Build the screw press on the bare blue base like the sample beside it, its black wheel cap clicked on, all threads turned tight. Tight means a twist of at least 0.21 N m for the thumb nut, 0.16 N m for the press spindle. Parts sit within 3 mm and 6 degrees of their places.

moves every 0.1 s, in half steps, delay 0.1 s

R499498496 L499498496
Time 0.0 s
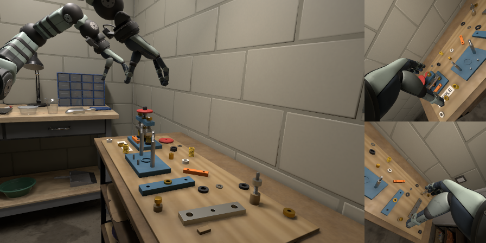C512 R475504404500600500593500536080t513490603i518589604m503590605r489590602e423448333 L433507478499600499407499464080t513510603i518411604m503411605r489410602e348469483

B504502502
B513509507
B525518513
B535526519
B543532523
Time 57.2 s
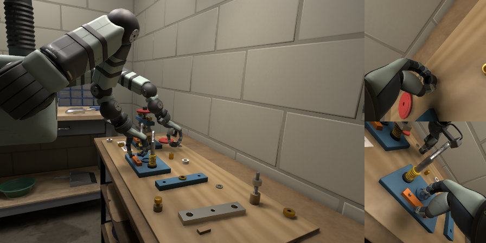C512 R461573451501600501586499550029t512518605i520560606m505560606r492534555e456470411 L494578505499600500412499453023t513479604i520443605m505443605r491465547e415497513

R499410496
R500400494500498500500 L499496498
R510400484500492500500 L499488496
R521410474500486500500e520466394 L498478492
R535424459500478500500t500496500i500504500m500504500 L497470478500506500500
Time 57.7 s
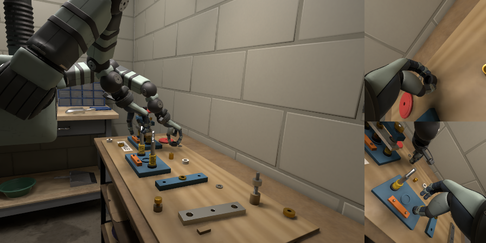C512 R462549449501600501584498554029t512518605i520560606m505560606r492534555e453455393 L493577505500600500412499453023t513479604i520443605m505443605r491464547e415496513

R548436446500472500500t500493500i500507500m500507500 L496468463500512500500
R555444438500466500500t500490500i500510500m500510500 L493472441500518500500
R556450433498464501500t500491500i500509500m500509500 L489480422500524500500
R558466433500462500500 L486488408500530500500e509494489
R558486434500462500500 L485494402500532500500e513498487
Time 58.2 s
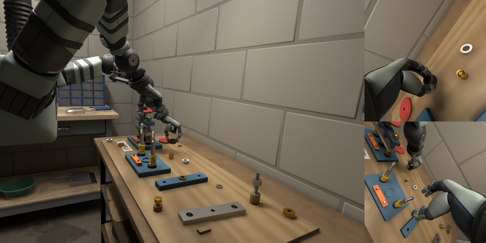C512 R475533434500600501566499575050t512508605i520571606m505571606r492534555e462456357 L492571491499600500406499467023t513479604i520443605m505443605r491464547e414491511

R558514434499462498500 L483498403500532500500e516498484
R559536436499462498500 L480498406500532500500e515496482
R557552437497462499500 L466498414500532500500e509496489
R557558435499462498500 L452496425500530500500
R557564435499462498500 L438500438500528500500
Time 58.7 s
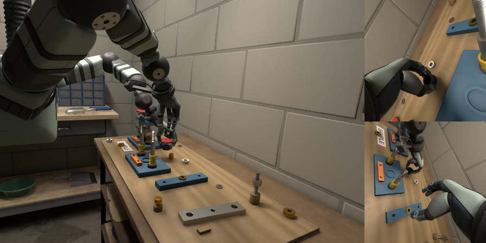C512 R493542415500600501534499594054t512506605i520572606m505573606r492534555e469480326 L484570465499600501400499498023t513479604i520443605m505443605r491464547e417489508

R557564437499462498500 L429506450500526500500
R557564437499462498500 L436512464498520501500
R557564437499462498500 L448518477498516501500
R557564437499462498500e514526504 L468520485
R557562437497462499500e520516517 L483518493500504500500
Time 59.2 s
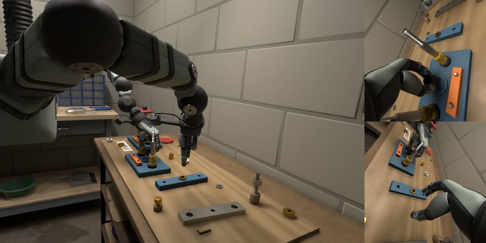C512 R508560399500600502500498600054t512506605i520572606m505573606r492534555e470492321 L470574456500600500401500515023t513479604i520443605m505443605r491464547e415489510

R557562437499462498500
R556562440499464498500
R550556446499468498500
R539546453499472498500
R529532465499480498500
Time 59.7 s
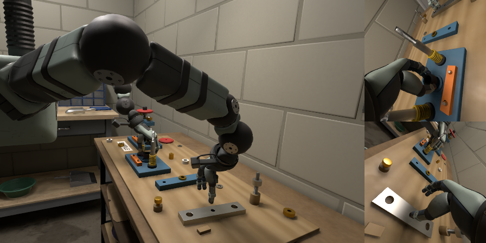C512 R521574384500600502472498596054t512506605i520572606m505573606r492534555e477494329 L470576456499600500401499516023t513479604i520443605m505443605r491464547e415490510

R518520477499486498500
hold
R499500498
hold
hold
R496498501 L498500501
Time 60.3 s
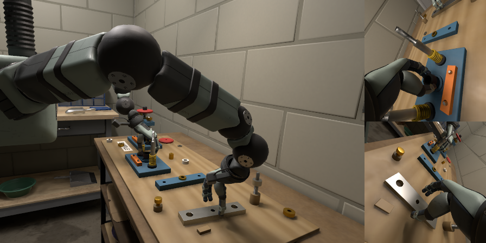C512 R525578380500600502464499593054t512506605i520572606m505573606r492534555e480496334 L470575456499600500401499516023t513479604i520443605m505443605r491464547e415490510

hold
L496500501
L497500503
hold
hold
hold
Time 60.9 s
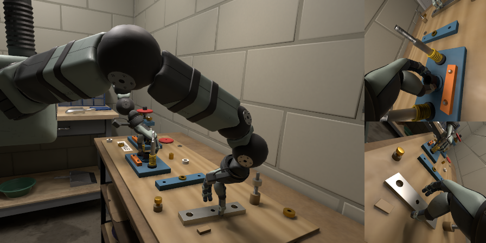C512 R525578380500600501464499593054t512506605i520572606m505573606r492534555e480496334 L470576456499600500401499516023t513479604i520443605m505443605r491464547e415491510

L494502500499500498500
L494504500497500497500
L494510500497500497500
L494512500
L496512499
L497508499
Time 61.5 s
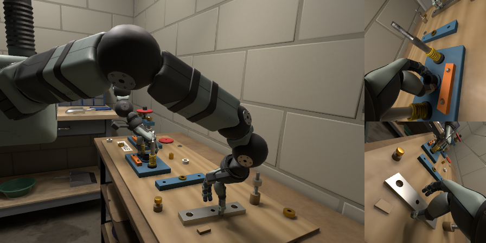C512 R525578380500600501464499593054t512506605i520572606m505573606r492534555e480496334 L469578456501600499401501516023t513479604i520443605m505443605r491464547e415493512

hold
L496502501
Le498512507
hold
hold
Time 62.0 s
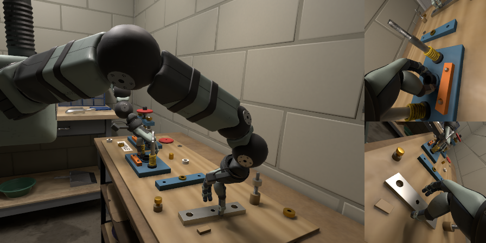C512 R525578380500600501464499593054t512506605i520572606m505573606r492534555e480496334 L469579456501600499401501516023t513479604i520443605m505443605r491464547e415494512

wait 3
L496504501
hold
hold
L498502501t500493499i499504499m500504499
Lt500501500i500501500m500501500
L496500501i500499500m500499500
Lt500501500
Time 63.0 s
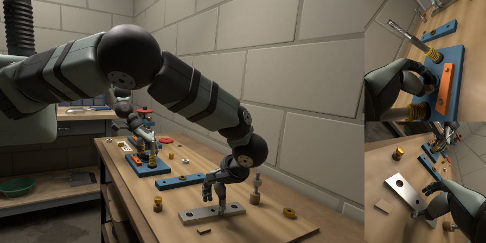C512 R525578380500600501464499593054t512506605i520572606m505573606r492534555e480496334 L469579456501600499401501516025t513480604i521443606m505442605r491464547e415494512

L496498501i500499500m500499500
L496496501t500501500i500499500m500499500
L498486501t500505500i500495500m500495500
L500476500t500508500i500491500m500492500r500501504
L510468497i499492500m500492500
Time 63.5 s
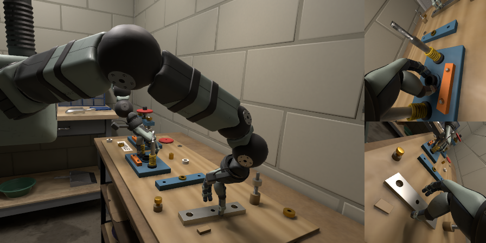C512 R525578380500600501464499593054t512506605i520572606m505573606r492534555e480496334 L469577456501600499401501516033t513484604i521439606m505438605r491465547e414494512

L522466497500498500500t500498500i499501500m500502500r500501505
L541472497500496500500r500501505
L557484500500496500500
L562498515500494500500
L557510534500492500500
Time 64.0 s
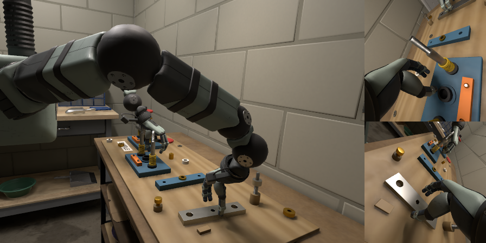C512 R525578380500600501464499593054t512506605i520572606m505573606r492534555e480496334 L479571456501600499401501513033t513484604i520438606m505438605r491466555e417489508

L547516558502490499500
L533520575503490501500
L526518578501492502500e489526523
L518514568500494500500r500500501
L512510551500494500500
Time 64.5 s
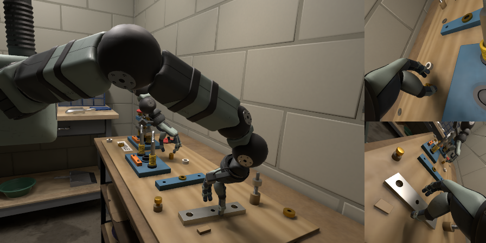C512 R525578380500600501464499593054t512506605i520572606m505573606r492534555e480495334 L490576472499600500400499505033t513484604i520438606m505438605r491466555e417494510

L506506532502496499500
L502502514
hold
L496498501
hold
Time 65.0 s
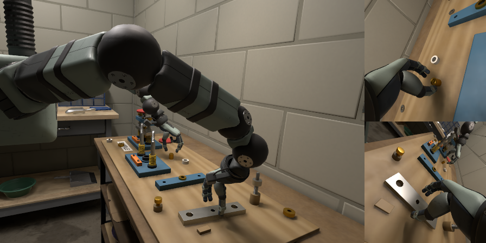C512 R525578380500600501464499593054t512506605i520572606m505573606r492534555e480495334 L492577478499600501400499503032t513483604i520438606m505438605r491466556e416496512

L496500501
L497512499
L497524499t500499500i500503500m500502500
L498524501t500496500i500506500m500505500
L499514503i500506500m500505500
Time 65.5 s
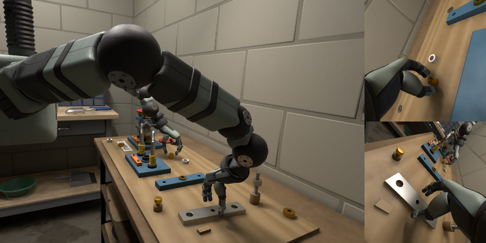C512 R525578380500600501464499593054t512506605i520572606m505573606r492534555e480495334 L492580478499600501400499503031t513483604i520440606m505439605r491466556e416497512

L496506501498498501500t500496500i500506500m500505500
Lt500496500i500506500m500505500
L496500501500500500500t500496500i500506500m500505500
Lt500496500i500506500m500505500
Lt500496500i500505500m500505500
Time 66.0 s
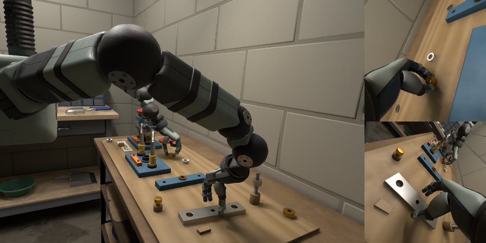C512 R525578380500600501464499593054t512506605i520572606m505573606r492534555e480495334 L492582478499600500400499503016t513477605i520449606m505448605r491466556e416498512

Lt500501500i500501499m500505500
Lt500496499i499504498m500502499r500500499
Lt501491498i499506498m500502498r500500498
L496498499t501487497m500503498r500500497
Lt501488497
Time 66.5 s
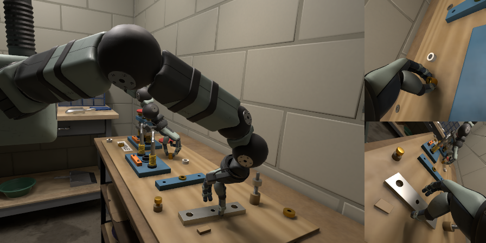C512 R525578380500600501464499593054t512506605i520572606m505573606r492534555e480495334 L492582478499600500400499503014t513477605i520451606m505450605r491466554e416498512

Li499507498m500505498r500500498
Lr500500498
Lr500500498
Lt501489497r500500498
L496492501t502488497r500500498
L496482501r500499498
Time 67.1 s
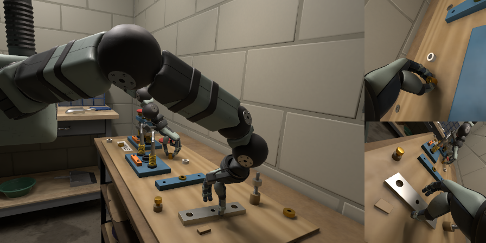C512 R525578380500600501464499593054t512506605i520572606m505573606r492534555e480495334 L492582478499600500400499503013t512476604i521451606m506450605r491466550e416498512

L498474501r500499498
L498472501
L496476501
Li498508497r500499499
L497494499
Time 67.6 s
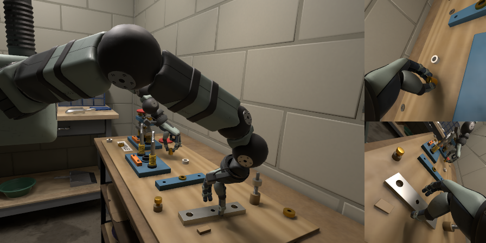C512 R525578380500600501464499593054t512506605i520572606m505573606r492534555e480495334 L492576478499600500400499503013t513476605i521451606m506450605r491465548e415495512

L497498499
hold
hold
L496490499
L495478497
L486470490
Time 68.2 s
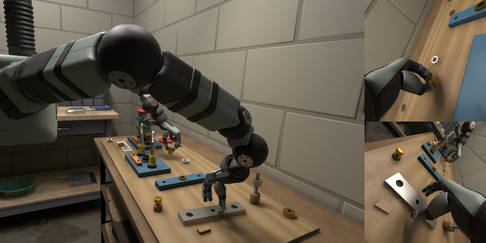C512 R525578380500600501464499593054t512506605i520572606m505573606r492534555e480495334 L492575478499600500400499503013t513476605i521451606m506450605r491464547e415494512

L474470479
L458474463e492486501
L444480451
L436490441
L433496438
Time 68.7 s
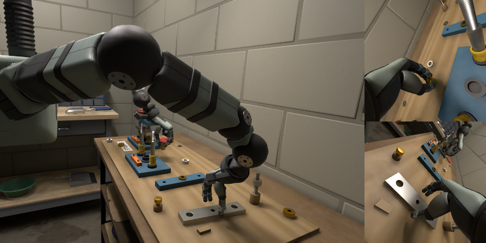C512 R525578380500600501464499593054t512506605i520572606m505573606r492534555e480496334 L482569469499600500400499503013t513476605i521451606m506450605r491464547e413489512

L440502444
L449506454
L465506469
L477506482
hold
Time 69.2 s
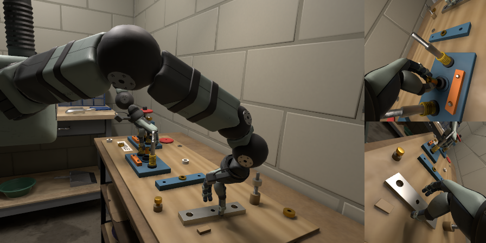C512 R525578380500600501464499593054t512506605i520572606m505573606r492534555e480496334 L469570457499600500400499503013t513476605i521451606m506450605r491464547e416485507

hold
hold
hold
L498502501
L498506501498500501500
L498510501
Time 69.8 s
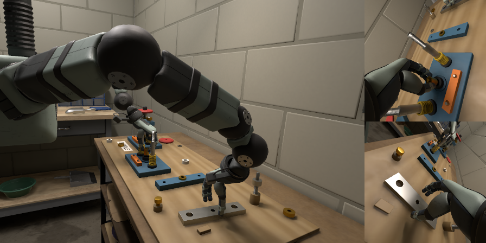C512 R525578380500600501464499593054t512506605i520572606m505573606r492534555e480496334 L469571456499600500400499503013t513476605i521451606m506450605r491464547e416485506

L498512501497500499500e501520510
L496510501
L496508501
hold
hold
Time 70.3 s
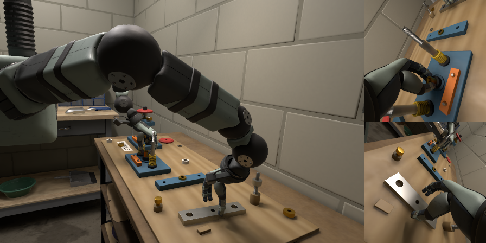C512 R525578380500600501464499593054t512506605i520572606m505573606r492534555e480496334 L469574456499600499400499503013t513476605i521451606m506450605r491464547e416489508

hold
L496504501t503487497i498507498r500499499
L496508501
L498510501
L498508501
hold
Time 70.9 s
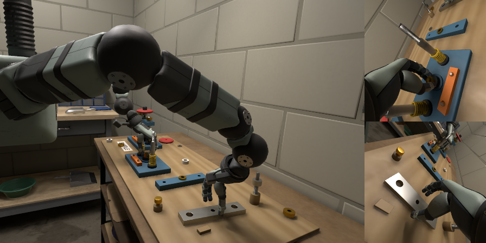C512 R525578380500600501464499593054t512506605i520572606m505573606r492534555e480496334 L469575456499600499400499503013t514476605i520450606m506450605r491463547e417490508

hold
R498512501 Lt500494499i499504499m500503499
R496524501t500499500m500498500 L496500501t500499500i500501500m500500501
R496526501t500503500i500497500m500495500 Lt500501500i500499500m500499500
R496516501 L496498501
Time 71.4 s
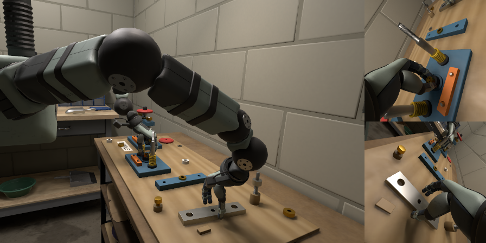C512 R525582380500600501464499593053t512506605i520572606m505572606r492534555e481498335 L469576456500600499400500503015t514477605i520450606m506450606r491463547e417490508

R496506501i500496500m500495500 Li500498500m500498500
Rt500502500i500496500m500494500 L496496499t500500499i500498500m500498500
Rt500502500i500496500 Lt500504499i500494499m500494499
Rt500502500i500495500m500494500 Lt500507500i499489499m500492500r500501504
Rt500503499i500494499m500499499 L498498501t499507500m500492500r500503505
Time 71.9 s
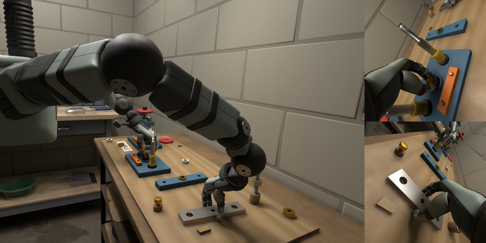C512 R525583380500600502464499593044t512510605i520567606m505565606r492534555e481498335 L469575456499600499400499503019t514479605i520447606m506446605r491463547e417490508

Rt500503499i500494499 Lt499503500i500494500r500502506
Rt500504500i500499500 Lt499500500r500501505
Rt500505500
Rt501513498i499494499m500494499 Lr500500502
R498498501t502525494i498486497m500487497r500500498
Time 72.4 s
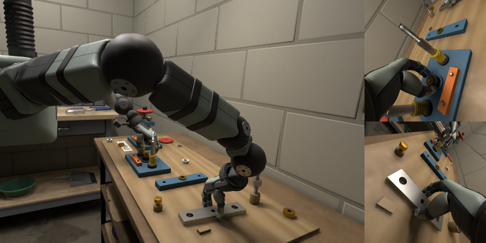C512 R525583380500600501464499593036t513515604i520563605m505563605r492534555e481498335 L469575456499600499400499503033t513484605i520438606m506439605r491466555e417490508

Rt504535488i498480495m500482494
R496492501r500500497
R496486501t504536487i498479494m499482493 Li500501500
R496478501r500500498
R497470503t504536486i497480494r500500498
R496468501
